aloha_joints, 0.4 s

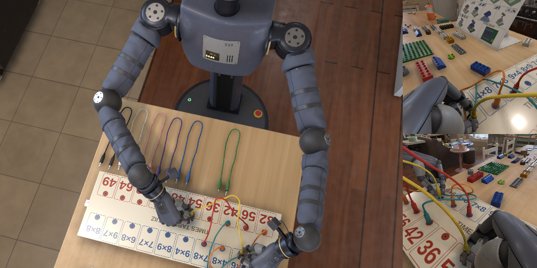R joints 70 22 -61 73 80 -56 31, 652 21 54, -21 55 -81, 93 37 0, 0, tips 16 36 124, 16 56 125, 6 45 63, -10 43 56, -22 42 51. L joints 71 25 -37 41 83 -72 -4, 731 204 62, -17 -56 -81, -96 29 0, 0, tips 12 -37 124, 17 -57 126, 7 -44 70, -10 -41 61, -21 -40 56. Torso joints 645. Base. Camera 854 120 1291, -36 -10 -93, -23 97 -1
[1.246, 0.436, -0.639, 0.717, 1.455, -1.264, -0.066, 0.00, 0.012, -0.037, 0.124, 0.017, -0.057, 0.126, 0.007, -0.044, 0.070, -0.010, -0.041, 0.061, -0.021, -0.040, 0.056, 1.221, 0.377, -1.063, 1.267, 1.402, -0.973, 0.543, 0.00, 0.016, 0.036, 0.124, 0.016, 0.056, 0.125, 0.006, 0.045, 0.063, -0.010, 0.043, 0.056, -0.022, 0.042, 0.051, 0.645, 0.000, 0.000, 0.000]

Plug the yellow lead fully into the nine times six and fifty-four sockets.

[1.222, 0.428, -0.633, 0.697, 1.455, -1.242, -0.094, 0.00, 0.018, -0.067, 0.110, 0.022, -0.024, 0.109, 0.007, -0.044, 0.065, -0.010, -0.043, 0.058, -0.021, -0.040, 0.053, 1.223, 0.371, -1.063, 1.253, 1.404, -0.974, 0.536, 0.00, 0.020, 0.065, 0.110, 0.022, 0.028, 0.111, 0.006, 0.045, 0.063, -0.011, 0.043, 0.055, -0.021, 0.041, 0.052, 0.644, 0.000, 0.000, -0.001]
